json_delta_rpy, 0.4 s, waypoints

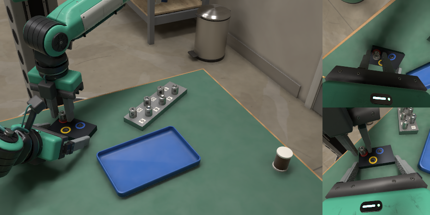R 659 -188 17, -46 73 -51, 85 53 0, 100. L 607 -169 34, 0 1 -100, 80 60 0, 31. Camera 1287 -364 594, -64 46 -62, 57 82 2

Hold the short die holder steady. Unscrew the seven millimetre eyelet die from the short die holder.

{"right": {"position": {"x": -0.2, "y": 0.7, "z": -0.3}, "rotation": {"roll": 0.1, "pitch": 0.1, "yaw": 0.0}, "grip": 0.82}, "left": {"position": {"x": 0.6, "y": 0.9, "z": -1.1}, "rotation": {"roll": -0.4, "pitch": -0.1, "yaw": 0.0}, "grip": 0.00}}
